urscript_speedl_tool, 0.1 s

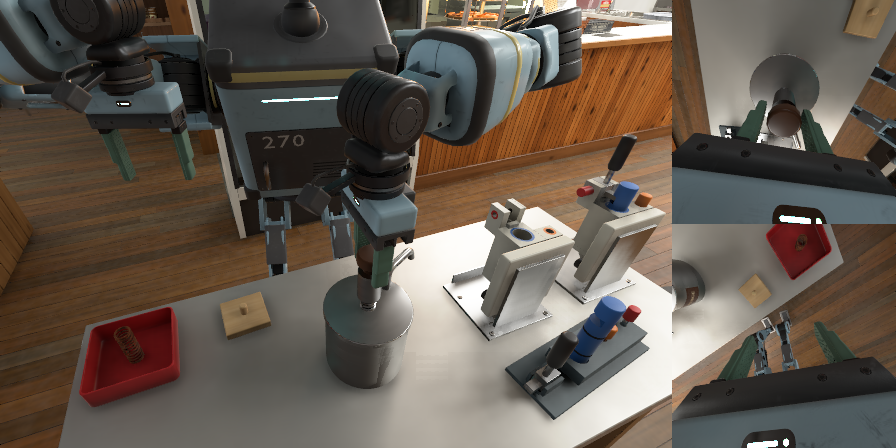R -265 247 465, 1 100 0, -100 1 0, 81. L 47 325 346, 1 100 0, -34 1 94, 48. Base. Camera 538, 0 60 80, 100 0 0

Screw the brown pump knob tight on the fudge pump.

speedl(in_tool([0.000, 0.000, 0.000, 0.00, 0.00, 0.00]), a=5) # right
rq_move(68) # right
speedl(in_tool([0.000, 0.000, 0.000, 0.01, 0.00, -0.04]), a=5) # left
rq_move(237) # left
set_base([0.000, 0.000, 0.00])
